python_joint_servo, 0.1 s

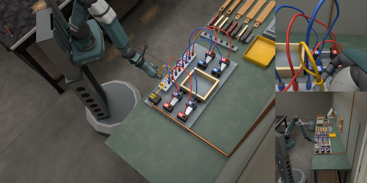R joints 42 26 139 -31 50, 435 -291 966, 54 13 -83, 18 -98 -4, 3, tips 20 33 108, 18 57 108, 6 45 63. Torso joints 694. Base. Camera 326 -1014 2100, -3 50 -87, 96 -22 -16
arm.servo_j([0.735, 0.447, 2.422, -0.537, 0.867])
arm.gripper.move(0.003)
arm.move_thumb(0.020, 0.033, 0.108)
arm.move_index(0.018, 0.057, 0.108)
arm.move_middle(0.006, 0.045, 0.063)
torso.move(0.694)
base.move(0.000, 0.000, 0.000)

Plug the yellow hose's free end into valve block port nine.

arm.servo_j([0.767, 0.572, 2.379, -0.759, 0.920])
arm.gripper.move(0.000)
arm.move_thumb(0.021, 0.056, 0.091)
arm.move_index(0.023, 0.037, 0.094)
